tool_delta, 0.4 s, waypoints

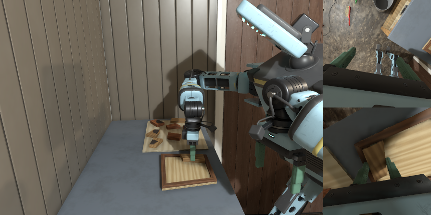R 116 508 966, 0 100 0, -16 0 -99, 46. L 268 342 533, 0 100 0, -29 0 96, 110. Base. Camera 545, -1 28 96, 100 4 0

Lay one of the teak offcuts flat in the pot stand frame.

R500500501500500501515 L500500500 B500500500
